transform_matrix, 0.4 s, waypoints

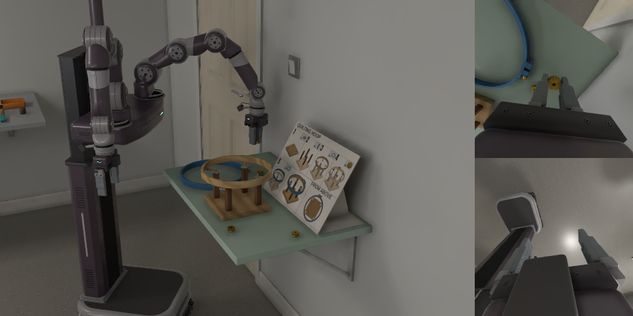R 117 -398 151, 0 0 -100, 0 -100 0, 94. L 508 247 111, -5 -3 -100, 58 81 -6, 25. Base. Camera 941 -2072 972, -20 91 -37, 98 21 -1
right matrix: 1.000 0.001 0.004 0.117 0.001 -1.000 0.003 -0.398 0.004 -0.003 -1.000 0.151; gripper: 0.094
left matrix: -0.811 0.582 -0.048 0.508 0.584 0.811 -0.035 0.247 0.019 -0.056 -0.998 0.111; gripper: 0.025
base: 0.000 0.000 0.000

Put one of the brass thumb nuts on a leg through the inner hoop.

right matrix: 1.000 0.001 0.005 0.117 0.001 -1.000 0.003 -0.398 0.005 -0.003 -1.000 0.151
left matrix: -0.980 0.186 -0.069 0.487 0.190 0.980 -0.053 0.106 0.057 -0.065 -0.996 0.156; gripper: 0.000
